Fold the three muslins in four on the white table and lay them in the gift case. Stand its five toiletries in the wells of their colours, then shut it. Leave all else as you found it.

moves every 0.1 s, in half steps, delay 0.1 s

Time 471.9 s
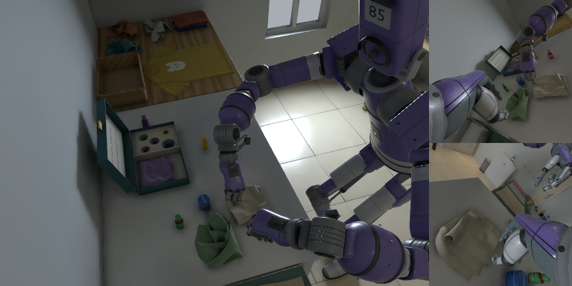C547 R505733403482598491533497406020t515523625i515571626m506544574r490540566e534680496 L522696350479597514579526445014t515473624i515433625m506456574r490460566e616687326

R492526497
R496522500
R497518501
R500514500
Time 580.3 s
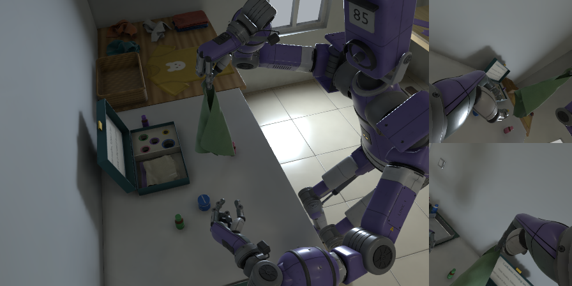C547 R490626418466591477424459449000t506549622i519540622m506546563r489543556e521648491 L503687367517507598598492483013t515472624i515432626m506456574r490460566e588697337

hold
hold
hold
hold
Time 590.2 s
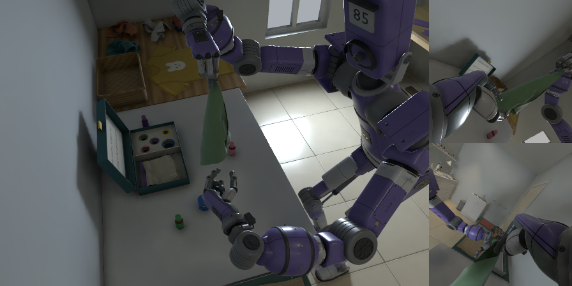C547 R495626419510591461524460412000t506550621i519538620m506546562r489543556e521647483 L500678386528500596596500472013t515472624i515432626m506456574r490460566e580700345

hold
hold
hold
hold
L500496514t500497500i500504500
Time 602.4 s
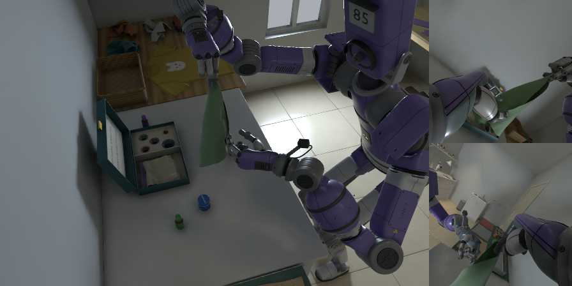C547 R495626419510591461524460412000t506550621i519538620m506546562r489543556e521647483 L509663408457500590590500543012t515472624i515434625m506456574r490460566e600712344

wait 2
L501500503
L497502512
L495504523
L494504527
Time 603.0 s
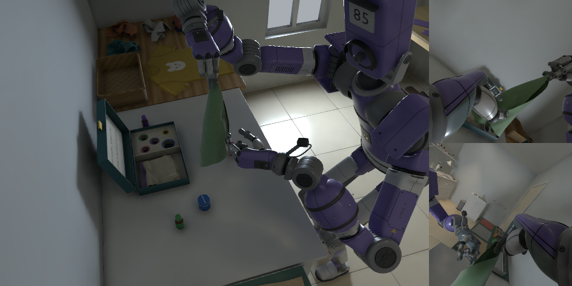C547 R495626419510591461524460412000t506550621i519538620m506546562r489543556e521647483 L509663409457500590590500543012t515472624i515434625m506456574r490460566e600713345

L495504526
L495502523
L494502520
L495502518
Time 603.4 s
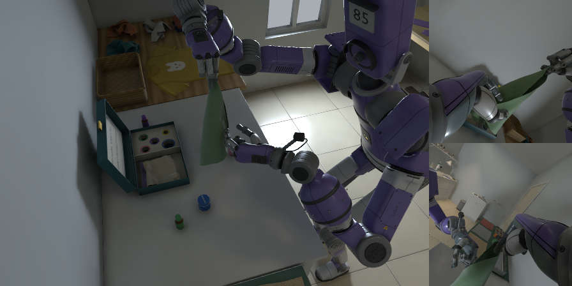C547 R495626419510592461524460412000t506550621i519538620m506546562r489543556e521647483 L507664415457500590590500543012t515472624i515434625m506456574r490460566e596715350

L495502518
L495502518
L496502517
L496502514
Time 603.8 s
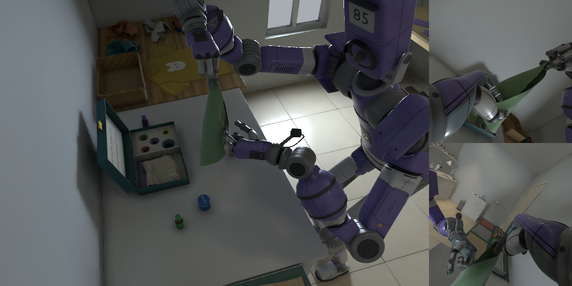C547 R495626419510591461524460412000t506550621i519538620m506546562r489543556e521647483 L506664419457500590590500543012t515472624i515434625m506456574r490460566e594717354

L497502512
L497502508
hold
hold
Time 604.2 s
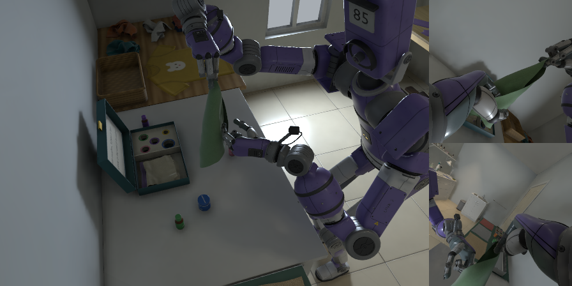C547 R495626419510591461524460412000t506550621i519538620m506546562r489543556e521647483 L506665421457500590590500543012t515472624i515434625m506456574r490460566e592718356

hold
hold
hold
hold
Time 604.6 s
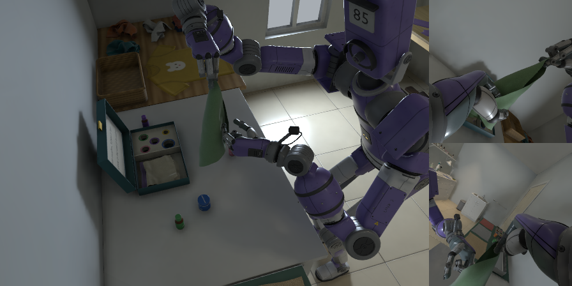C547 R495626419510591461524460412000t506550621i519538620m506546562r489543556e521647483 L506665421457500590590500543012t515472624i515434625m506456574r490460566e592718356

hold
hold
hold
hold
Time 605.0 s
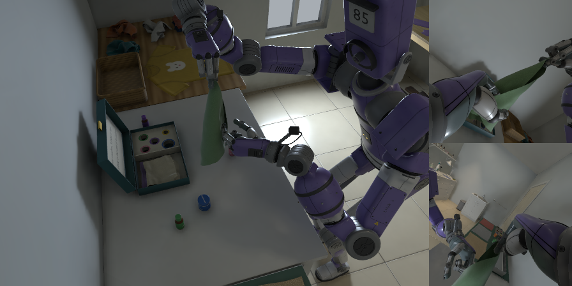C547 R495626419510591461524460412000t506550621i519538620m506546562r489543556e521647483 L506665421457500590590500543012t515472624i515434625m506456574r490460566e592718356

hold
hold
hold
hold
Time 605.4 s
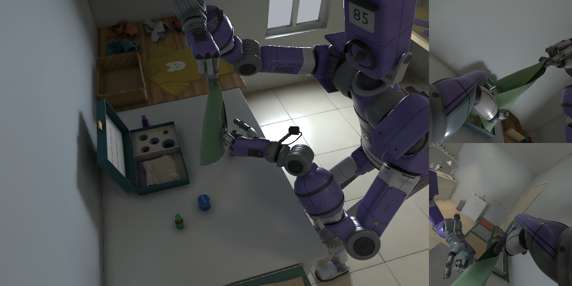C547 R495626419510591461524460412000t506550621i519538620m506546562r489543556e521647483 L506665421457500590590500543012t515472624i515434625m506456574r490460566e592718356

hold
hold
hold
hold
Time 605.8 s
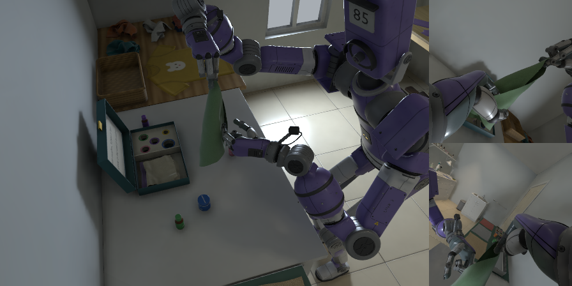C547 R495626419510591461524460412000t506550621i519538620m506546562r489543556e521647483 L506665421457500590590500543012t515472624i515434625m506456574r490460566e592718356

hold
hold
hold
hold
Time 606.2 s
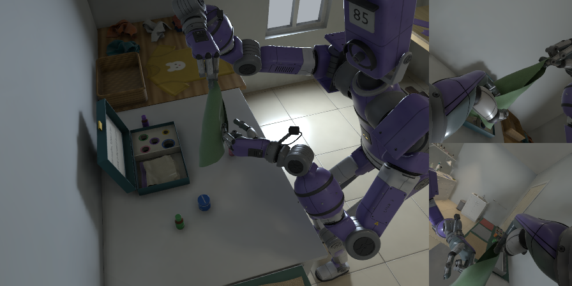C547 R495626419510591461524460412000t506550621i519538620m506546562r489543556e521647483 L506665421457500590590500543012t515472624i515434625m506456574r490460566e592718356

hold
L503506499
L504512498
L502514497
L502514497
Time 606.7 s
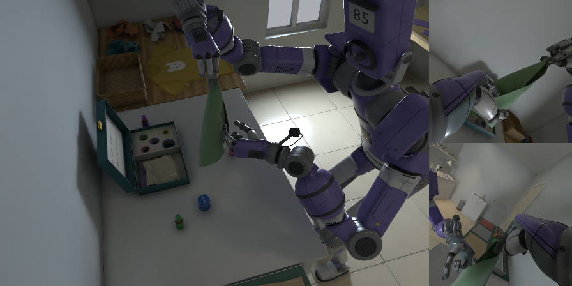C547 R495626419510591461524460412000t506550621i519538620m506546562r489543556e521647483 L506666421457500590590500543012t515472624i515434625m506456574r490460566e594718356

L501514498
L501514498
L501514498
L504514498
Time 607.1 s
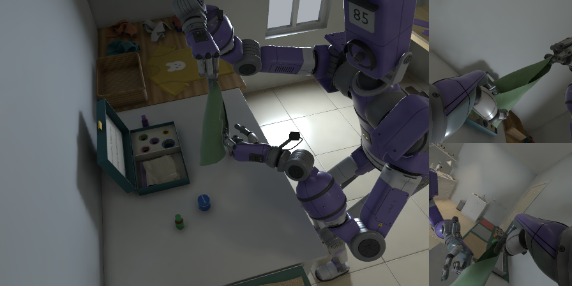C547 R495626419510591461524460412000t506550621i519538620m506546562r489543556e521647483 L506669420457500590590500543012t515472624i515434625m506456574r490460566e596719356

L504514498
L501514498
L499516497
L501516498
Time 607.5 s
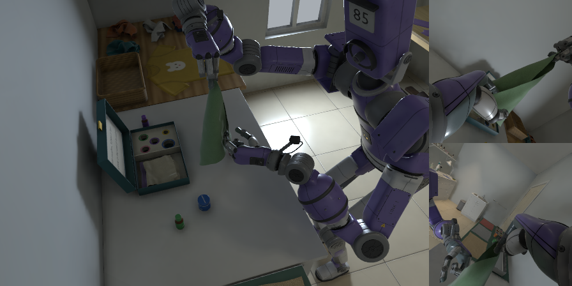C547 R495626419510591461524460412000t506550621i519538620m506546562r489543556e521647483 L507673420457500590590500543012t515472624i515434625m506456574r490460566e599720356

L501514498
L501512498
hold
hold
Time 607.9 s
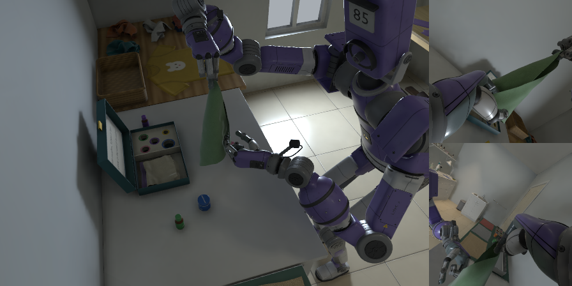C547 R495626419510591461524460412000t506550621i519538620m506546562r489543556e521647483 L507676419457500590590500543012t515472624i515434625m506456574r490460566e602721355

hold
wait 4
Lt500495500i500503500
L498500499
L499502497t500495500
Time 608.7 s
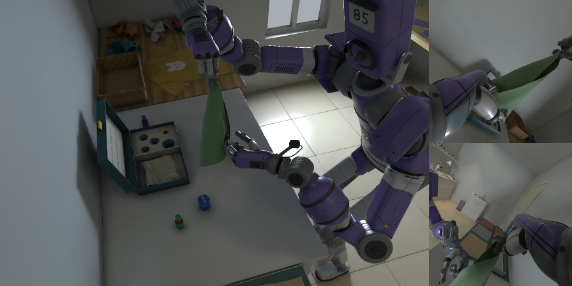C547 R495626419510591461524460412000t506550621i519538620m506546562r489543556e521647483 L507676419457500590590500543009t515470624i515436625m506456574r490460566e602721355

L499502497t500496500i500503500
L499500497t500496500
L498498496t500496500i500503500
L498500496t500496500i500503500
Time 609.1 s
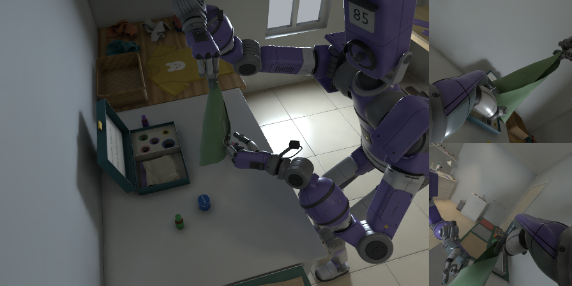C547 R495626419510591461524460412000t506550621i519538620m506546562r489543556e521647483 L507676419457500590590500543002t515464624i516439625m506456574r490460566e602721355

Lt500496500i500503500e500496493
L499500497t500496500i501503500
Lt500496500i501503500
L498500499i500503500
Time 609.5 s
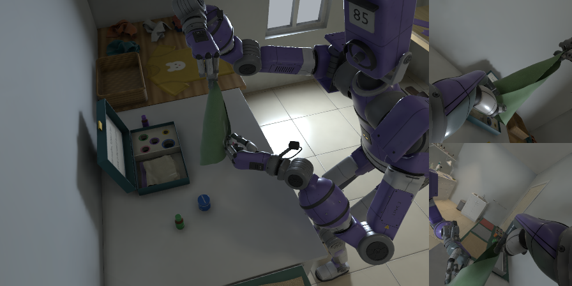C547 R495626419510591461524460412000t506550621i519538620m506546562r489543556e521647483 L507676418457500590590500543000t515459624i516443625m506456574r490460566e602720354

Lt500495500i500503500
Li500504500
Lt500495500i501505500
Lt500496499i500504499
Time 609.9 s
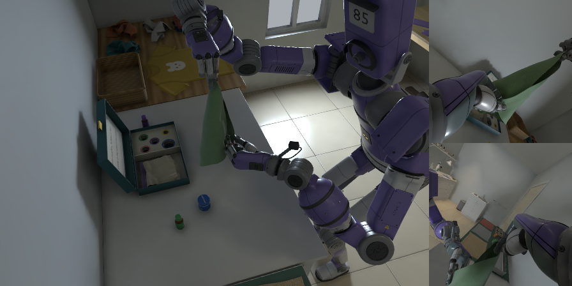C547 R495626419510591461524460412000t506550621i519538620m506546562r489543556e521647483 L506676418457500590590500543000t515458625i516444626m506456574r490460566e602720354

Lt501488496i502512496m500500498r500500498
Lt501482494i503518494m500500497r500500497
Lt501480493i503519493m500500497r500500497
Lm500500497r500500497
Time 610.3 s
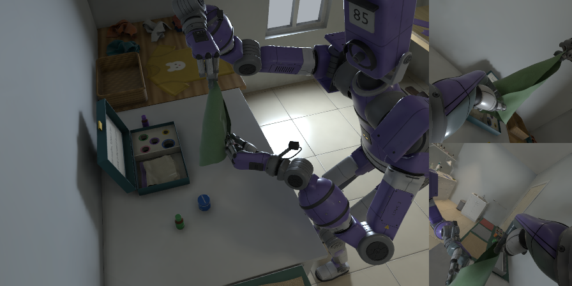C547 R495626419510591461524460412000t506550621i519538620m506546562r489543556e521647483 L506676418457500590590500543000t515457626i516445627m506456572r490460564e602720354

Lt502480493m500500497r500500497
Lm500500497r500500497
Lm500500497r500500497
Lm500500497r500499497
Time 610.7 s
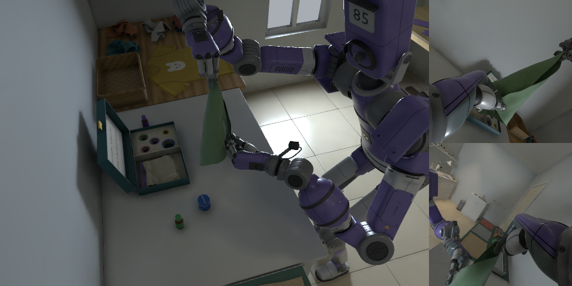C547 R495626419510591461524460412000t506550621i519538620m506546562r489543556e521647483 L506676418457500590590500543000t515457626i516444626m506456568r490460560e602720354

Lm500500497
Lm500500497r500499498
Lr500499498
Lm500499498
Lr500499499
hold
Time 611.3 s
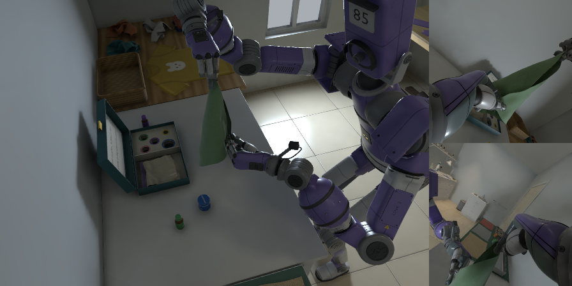C547 R495626419510591461524460412000t506550621i519538620m506546562r489543556e521647483 L506676418457500590590500543000t515457626i516445626m506456564r490458556e602720354

hold
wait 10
R500502504499500502500 L504496483491504496500
R499504509498502503500 L505490467481508493500
R498506511500502504500 L505486463477510492500
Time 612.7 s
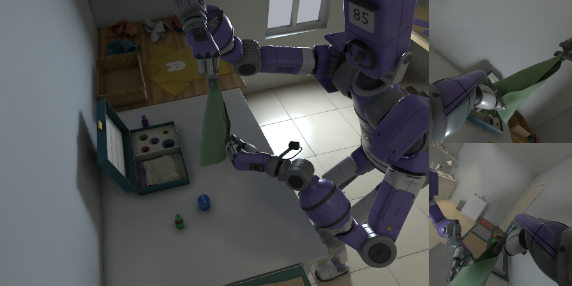C547 R495627420509591460524459412000t506550621i519538620m506546562r489543556e521648483 L507675416459505591591500541000t515457626i516445626m506455563r490457556e601718351

R500508512498502506500 L505488463475510491500
R500510512498502506500 L504488464476510489500
R500512512500502504500 L503486466476510489500
R501512510500502504500 L505486467477510492500
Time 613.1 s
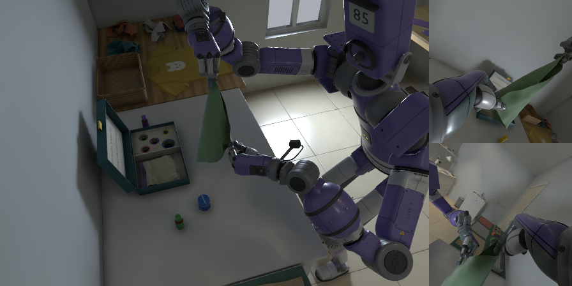C547 R494628422505591459524459412000t506550621i519538621m506546562r489543556e521651486 L508673408467524591594500534000t515457626i516445626m506455563r490457556e600703336

R500514512498502506500 L503486466476510494500
R500516512498502506500 L502486468476508494500
R500518512501502506500 L501486469473506494500
R500522512501502506500 L501486469474506495500
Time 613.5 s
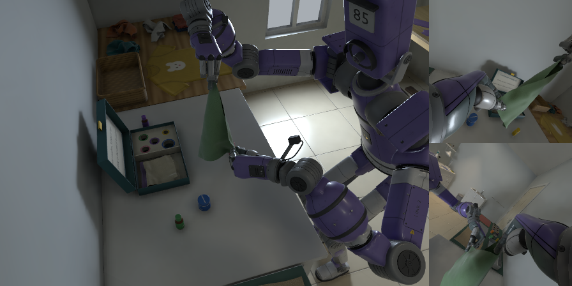C547 R494632425500591459525460412000t506550621i519538621m506546562r489543556e521655489 L509671401474543587596501528000t515457626i516445626m506455563r490457556e598691328

R501524513500502507500 L499484468474508495500
R501526513498504506500 L498484470474508495500
R500526512500502504500 L499484473474508495500
R500528512501502506500 L497484475474506495500
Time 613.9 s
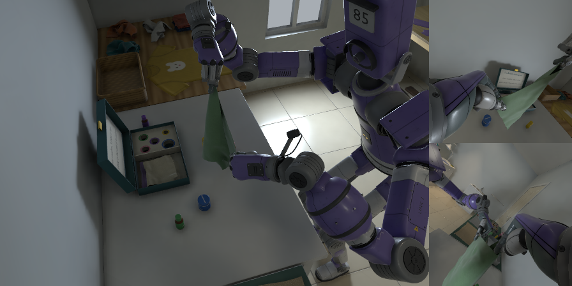C547 R494637427495591459524461411000t507550621i519538621m506546562r489543556e521661493 L509668394481559578598503522000t515457626i516445626m506455563r490457556e596683325

R501530510501502506500 L496484476473506497500
R500532507501502506500 L497484479475506498500
R501532506500504507500 L498484482473506497500
R504532505500504507500 L496482483472504499500
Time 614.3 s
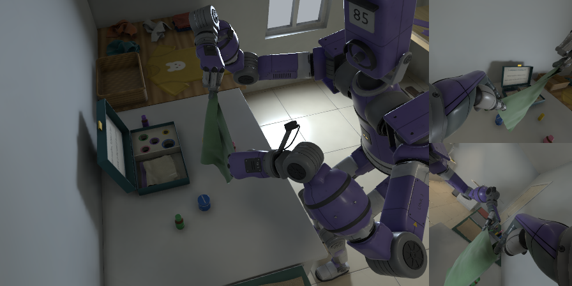C547 R494644429490591459525463410000t507550621i519538621m506546562r489543556e522667496 L509665388486574566599504517000t515457626i516445626m506455563r490457556e591676325

R503536507500504507500 L498480484474504500500
R501538506502506508500 L497482486474504500500
R502540504502506508500 L497480486473504501500
R502542504500506507500 L498478489473502501500e482462505
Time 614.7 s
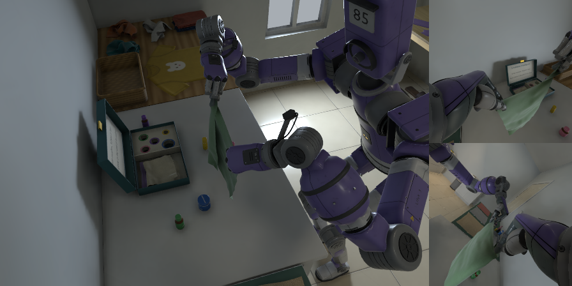C547 R494652430482590461523465409000t507551621i519538621m506546562r489543556e524674500 L508662384488586550599507512000t515457626i516445626m506455563r490457556e587669326

R503540502500504507500 L497480491474502500500
R502524501 L499488494484502499500
hold
hold
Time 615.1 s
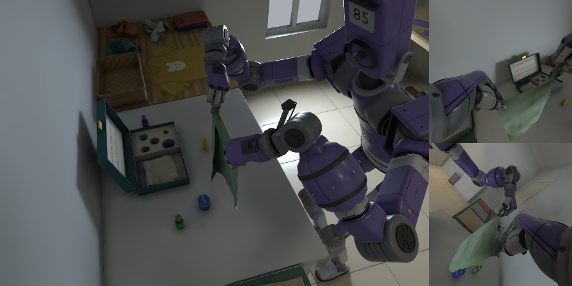C547 R495659430478589461522466409000t507551621i519539621m506546562r489543556e527681504 L508659382489592536599508509000t516458626i516445626m506455563r490457556e583662327

R499500502
hold
hold
hold
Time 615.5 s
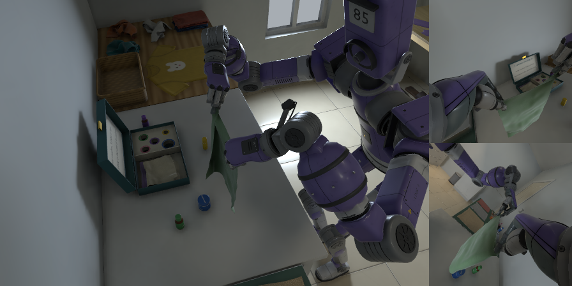C547 R495659430478589461522466409000t507551621i519539621m506546562r489543556e527681504 L508659382489592536599508509000t516458626i516445626m506455563r490457556e583662327

hold
hold
hold
hold
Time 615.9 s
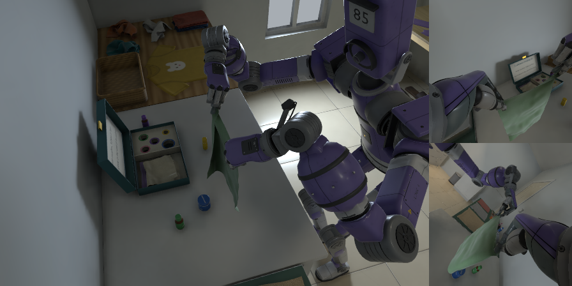C547 R495659430478589461522466409000t507551621i519539621m506546562r489543556e527681504 L508659382489592536599508509000t516458626i516445626m506455563r490457556e583662327

hold
hold
hold
hold
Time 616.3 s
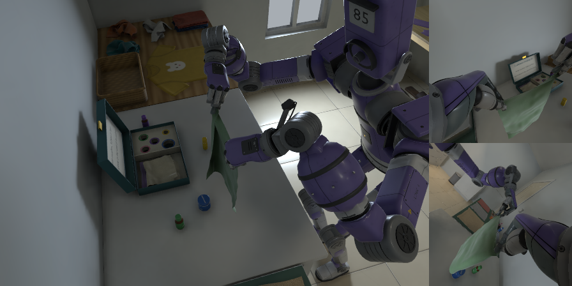C547 R495659430478589461522466409000t507551621i519539621m506546562r489543556e527681504 L508659382489592536599508509000t516458626i516445626m506455563r490457556e583662327

hold
R500500500504514498500 L499502497
R501502498506526494500 L501504498
R503502499506530494500 L501504498
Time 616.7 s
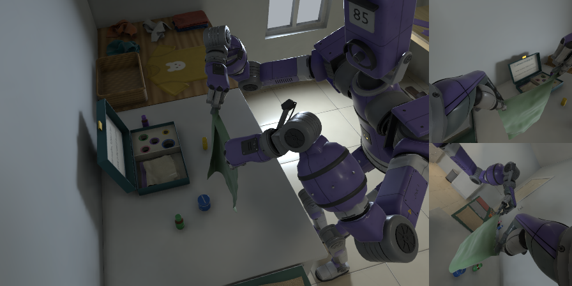C547 R495659430476590464515467407000t507551621i519539621m506546562r489543556e527681504 L508659382489592536599508509000t516458626i516445626m506455563r490457556e583662327

R501502498506530494500 L501504498
R501504498506530494500 L501504498501500498500
R501504498504530493500 L501504498
R502504497504530493500 L501506498
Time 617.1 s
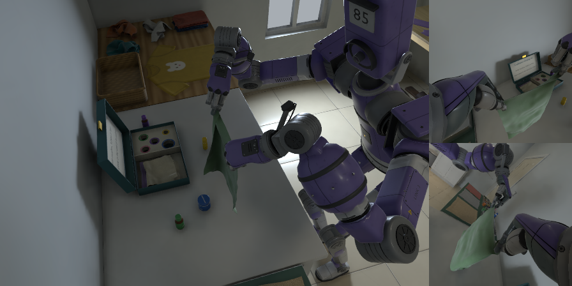C547 R495660430473593474492471405000t507551621i519539621m506546562r489543556e527680506 L508660382489592537599508509000t516458626i516445626m506455563r490457556e583663327

R502504497506530494500 L501506498
R501504498506530494500 L502506501501500498500
R501504498506530494500 L502504501
R501504498503530495500 L502506501
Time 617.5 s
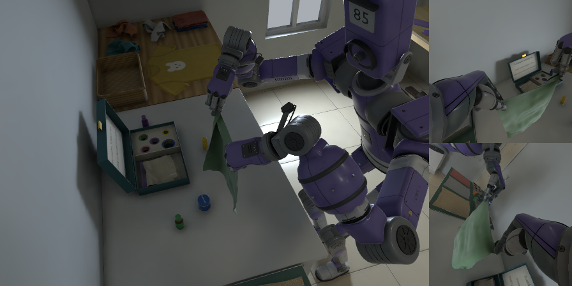C547 R495661430473595484469476408000t507551621i519539621m506546562r489543556e526678506 L508661382490592537599507509000t516458626i516445626m506455563r490457556e584663327

R501504498503530495500 L500506500501500498500
R501506498503530495500 L500506500499500497500
R500506500502530494500 L502506501
R500506500502530494500e494486494 L502506501
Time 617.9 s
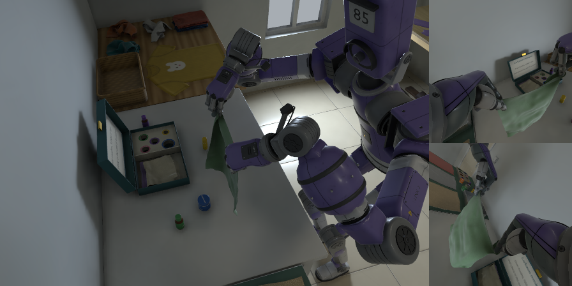C547 R495662430474596492448479417000t507551621i519538621m506546562r489543556e525676504 L508662382491593537599506509000t516458626i516445626m506455563r490457556e584664327

R501506498503530495500e494478498 L502508501501500498500
R502506501503530495500e494470501 L502508501
R502506501502530494500e495468504 L501506498499500497500
R500508500502530494500e494466501 L500506500
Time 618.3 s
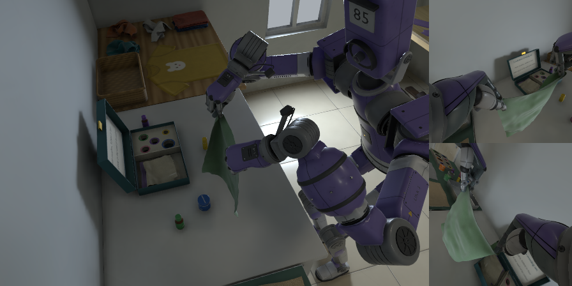C547 R496664430478597499429483431000t507551621i519538621m506546562r489543556e524672503 L509664382492593537599505509000t516458626i516445626m506455563r490457556e584665327

R500506500502530497500e494466501 L502506501501500498500
R500506500501532498500e495466497 L502508501501500498500
R500506500501530498500e496468500 L500506500
R502506501500530500500e496468495 L500506500499500497500
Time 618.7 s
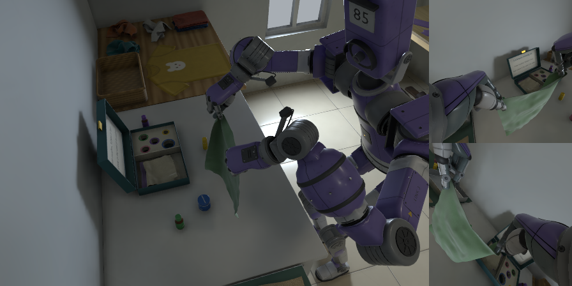C547 R496665431481598505415486450000t507551621i519538621m506546562r489543556e523664503 L509665382494593537600503509000t516458626i516445626m506455563r490457556e584665327

R501506503500530500500e497468493 L502506501
R500506500500530500500e497470491 L502506501501500498500
R500506500500530500500e497468486 L501508498501500498500
R502506501500530500500e498466484 L501508498
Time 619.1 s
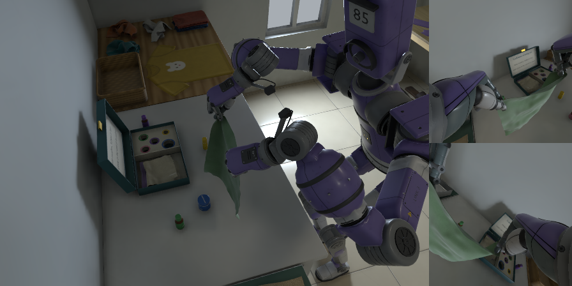C547 R496667431483598509405486471000t507551621i519538621m506546562r489543556e522657501 L509667383495593538600502509000t516458626i516445626m506455563r490457556e584665327

R501506503500532500500e499466487 L502506501499500497500
R501506503500532500500e500458488 L502506501
R499506502500528500500e502454489 L500506500
R499502502500518500500 L500504500
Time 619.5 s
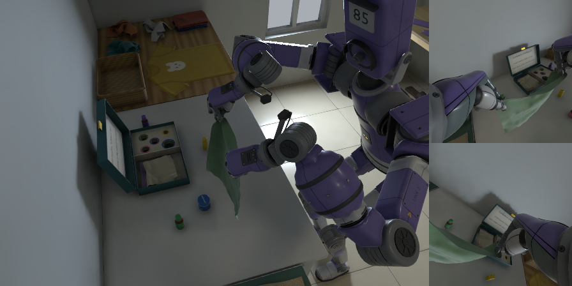C547 R496668432485598513401486494000t507551621i519538621m506546562r489543556e522649499 L510668382496593537600500509000t516458626i516445626m506455563r490457556e584666327

R500500500
hold
hold
hold
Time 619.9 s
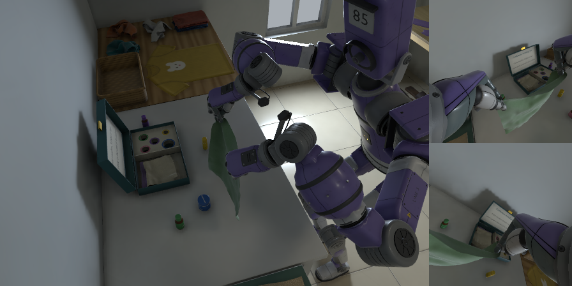C547 R496669432486598514401486499000t507551621i519538621m506546562r489543556e522646498 L510669383496593537600500509000t516458626i516445626m506455563r490457556e584666327

hold
hold
hold
hold
R498504503e502492511 L501504498
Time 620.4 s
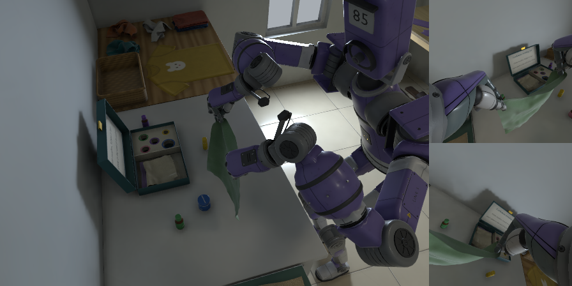C547 R496669432486598514401486499000t507551621i519538621m506546562r489543556e522646498 L510669383496593537600500509000t516458626i516445626m506455563r490457556e584666327

R497510505497500501500e504490517 L500510496
R498512506496500500500e505490518 L499512494
R498512506e504496517 L499512494
R496510507497500501500e504496517 L499512494
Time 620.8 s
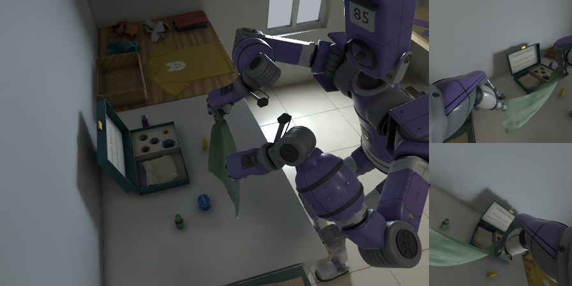C547 R496671433486598512401486499000t507551621i519538621m506546562r489543556e523644500 L510671382496593537600500509000t516458626i516445626m506455563r490457556e586667326

R497510505496500500500e504498517 L500512496
R497510505496500500500e505494515 L500510496
R497512505e504496517 L499510494
Re502498508
